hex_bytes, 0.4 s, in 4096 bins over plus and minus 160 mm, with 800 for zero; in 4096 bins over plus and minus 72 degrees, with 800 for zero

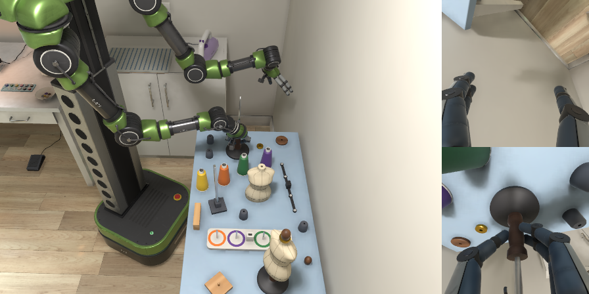R 81 1123 1071, 9 91 40, -97 0 23, 17, tips 0 -18 144, 12 15 146, -12 17 146. L 295 1060 1387, 47 88 3, -51 24 83, 126, tips 0 75 145, 12 -74 147, -12 -74 147. Base. Camera 1977, 0 74 68, 100 0 0

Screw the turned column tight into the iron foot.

7F48157FB9C4803BD9FE88008487E28007D77EC8007C67EA800800800800800800000800800800800800800800800800800800800
